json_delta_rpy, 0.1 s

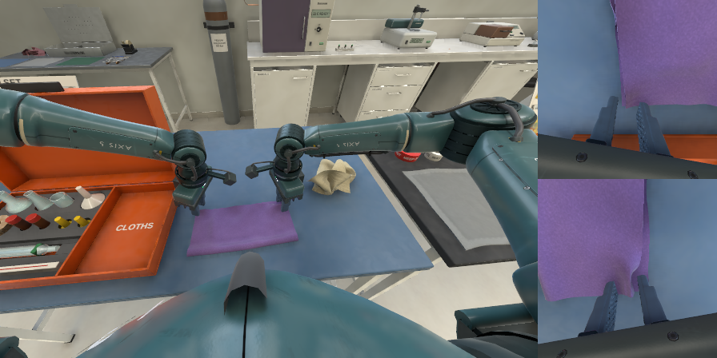R 426 -74 24, 0 3 -100, 96 26 0, 26. L 430 165 29, 5 18 -98, -96 27 0, 25. Base. Head -5 46. Camera 110 -7 456, 69 -6 -72, -9 -100 0

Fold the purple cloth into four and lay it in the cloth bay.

{"right": {"position": {"x": 1.3, "y": 0.8, "z": 0.4}, "grip": 0.33}, "left": {"position": {"x": 1.4, "y": 0.2, "z": 2.3}, "grip": 0.25}}
